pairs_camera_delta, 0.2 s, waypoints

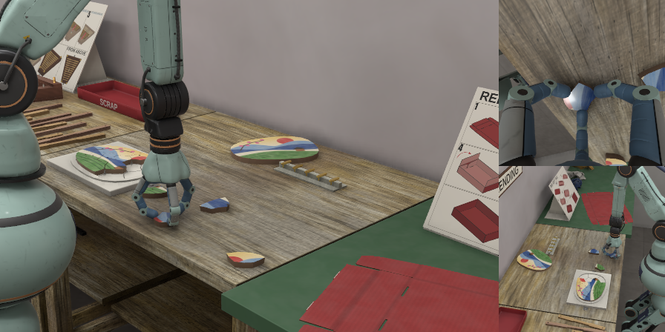R -165 107 1574, -1 93 35, 98 8 -17, 39, tips 0 -27 133, 24 14 133, -25 15 132. Base. Camera 660, 1 -94 -35

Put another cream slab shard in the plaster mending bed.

position x=+0 y=-9 z=-3 rotation rx=+0.1 ry=+0.1 rz=-0.1 grip=-14 thumb thumb_x=+0 thumb_y=+8 thumb_z=-4 index index_x=-10 index_y=-5 index_z=-6 middle middle_x=+9 middle_y=-6 middle_z=-5
